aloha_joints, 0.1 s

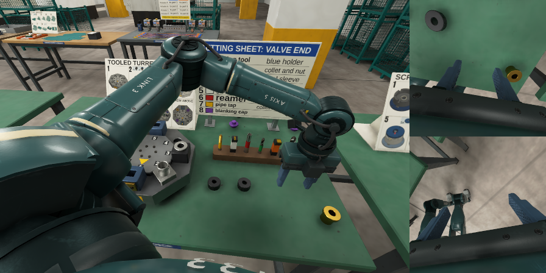R joints 121 82 -106 119 101 -101 38, 352 -370 225, 0 0 -100, 0 -100 0, 110. L joints 100 21 -107 93 -81 77 104, 459 53 113, -1 0 -100, 56 -83 -1, 59. Torso joints 388. Base. Head 40 40. Camera 94 55 506, 58 49 -64, 64 -77 0
[1.745, 0.359, -1.867, 1.630, -1.411, 1.337, 1.823, 0.54, 2.114, 1.428, -1.845, 2.074, 1.764, -1.765, 0.655, 1.00, 0.388, 0.000, 0.000, 0.000, 0.699, 0.701]

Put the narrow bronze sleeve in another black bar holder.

[1.695, 0.169, -1.846, 1.416, -1.404, 1.340, 1.806, 0.54, 2.114, 1.430, -1.845, 2.074, 1.765, -1.765, 0.654, 1.00, 0.388, 0.000, 0.000, 0.000, 0.697, 0.701]
